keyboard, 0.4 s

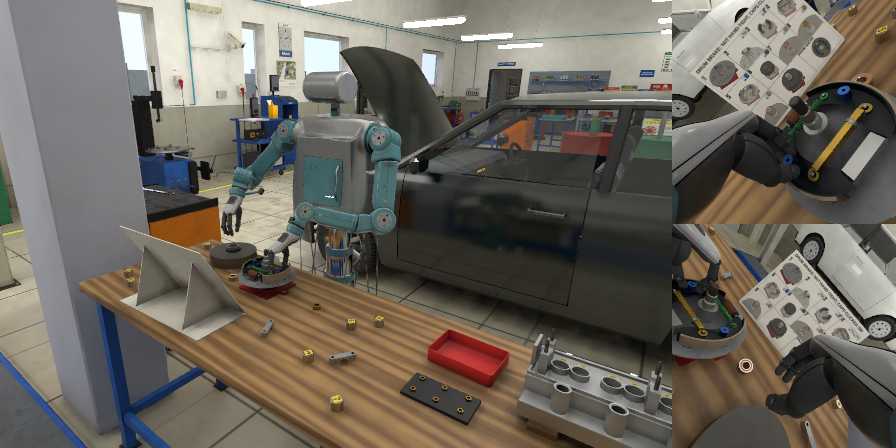R -402 546 1583, -1 100 0, -38 0 -92, 29, tips 15 25 124, 24 69 125, 6 69 125. L -198 624 1389, 0 100 0, 76 0 65, 11, tips 15 -33 125, 24 -59 126, 7 -59 126. Base. Camera 715, 0 31 95, 100 -1 0

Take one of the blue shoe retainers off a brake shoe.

L> r2 x11 thumb 2 -18 -8 index -2 7 -4 middle -1 7 -4
